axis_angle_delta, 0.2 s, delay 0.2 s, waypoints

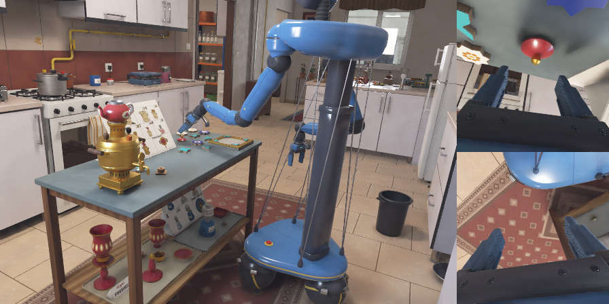R 208 -188 662, 5 0 -100, 0 100 0, 94. L 702 312 825, 55 33 -77, -52 85 0, 74. Base. Camera -1014 1444 1330, 72 -63 -30, -65 -76 5

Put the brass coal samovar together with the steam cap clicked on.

right position: 0.0 0.0 0.0
left position: 1.0 0.8 -3.6; rotation: 0.50 -0.85 -0.16 0.3; gripper: 4.0
base: 0.0 0.0 0.0
